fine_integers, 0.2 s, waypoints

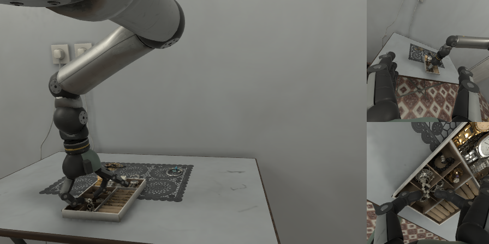R 541 -367 24, 5 -11 -99, 11 -99 12, 24, tips 0 -22 129, 23 102 129, 0 20 131, -23 102 129. L 487 0 327, 49 -84 -23, -74 -54 40, 126, tips 0 76 145, 23 -74 147, 0 -74 147, -23 -74 147. Camera -135 -221 359, 81 -55 -19, -57 -82 -3
54075,-36704,2358,30213,1708,645,2407,0,-2178,12880,2303,10208,12930,0,1999,13077,-2303,10226,12949,48676,49,32650,18807,-6021,11565,12610,0,7575,14485,2303,-7409,14653,0,-7409,14653,-2303,-7408,14653

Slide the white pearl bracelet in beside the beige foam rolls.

54087,-36713,2264,30209,1693,679,2350,0,-2118,12882,2303,10168,12934,0,1974,13083,-2303,10238,12937,48700,59,32636,18798,-6021,11578,12610,0,7575,14485,2303,-7409,14653,0,-7409,14653,-2303,-7408,14653
